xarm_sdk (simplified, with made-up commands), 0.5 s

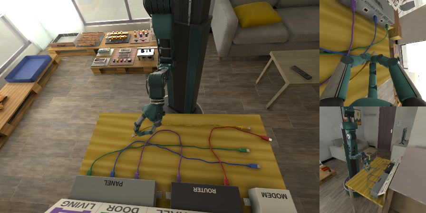R 434 75 90, 76 -29 -57, -4 -91 41, 6, tips 0 -14 152, 2 1 149, -14 8 152. Base. Camera 574 367 684, -42 -39 -82, -57 82 -10
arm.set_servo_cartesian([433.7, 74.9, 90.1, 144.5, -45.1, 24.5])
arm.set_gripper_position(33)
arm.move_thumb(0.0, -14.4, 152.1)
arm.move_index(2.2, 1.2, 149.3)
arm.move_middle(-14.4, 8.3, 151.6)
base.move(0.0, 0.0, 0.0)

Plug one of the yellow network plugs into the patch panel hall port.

arm.set_servo_cartesian([478.0, 150.2, 84.1, 142.0, -46.6, 61.4])
arm.set_gripper_position(0)
arm.move_thumb(0.0, -3.9, 146.5)
arm.move_index(-2.8, -1.2, 146.3)
arm.move_middle(-2.9, -0.2, 144.6)
base.move(0.2, 0.0, 0.0)
